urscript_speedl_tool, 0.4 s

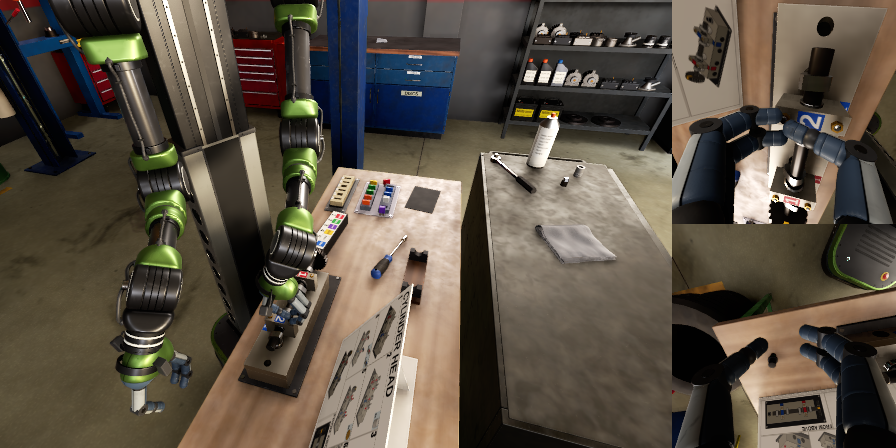R -338 657 322, 0 100 0, 38 -1 93, 35, tips 0 -27 146, 12 25 147, -12 25 147. L -122 679 503, 17 98 -6, -94 18 27, 0, tips 0 8 129, 12 -10 132, -12 -3 128. Base. Camera 1599, -2 62 79, 100 2 0

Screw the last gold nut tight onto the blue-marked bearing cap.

speedl(in_tool([0.000, 0.000, 0.000, 0.00, 0.00, 0.00]), a=5) # right
rq_move(185) # right
set_thumb([0.000, 0.000, 0.000]) # right
set_index([0.000, 0.000, 0.000]) # right
set_middle([0.000, 0.000, 0.000]) # right
speedl(in_tool([0.005, -0.011, 0.001, 0.00, 0.34, 1.91]), a=5) # left
rq_move(255) # left
set_thumb([0.000, -0.005, -0.002]) # left
set_index([0.000, 0.005, -0.004]) # left
set_middle([0.000, 0.004, -0.002]) # left
set_base([0.000, 0.000, 0.000])
